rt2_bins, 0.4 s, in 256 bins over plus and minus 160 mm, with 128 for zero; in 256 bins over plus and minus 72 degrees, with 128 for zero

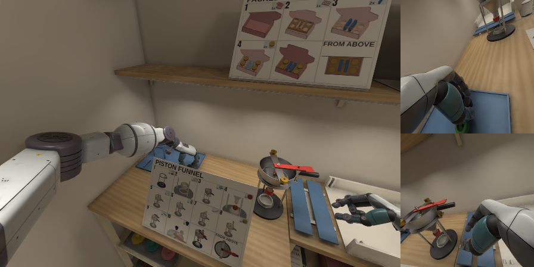R 518 -446 175, 27 71 -65, 93 -36 0, 10, tips 21 37 153, 23 80 154, 8 54 93. L 832 148 40, -1 0 -100, -38 92 0, 33, tips 22 -31 153, 30 -85 155, 6 -85 155. Base. Camera 138 9 696, 85 9 -52, 10 -99 0

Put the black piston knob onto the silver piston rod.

0 128 128 128 128 128 128 233 128 128 128 128 128 128 128 128 128 128 128 129 125 127 128 210 128 123 128 128 133 128 128 133 128 128 128 128
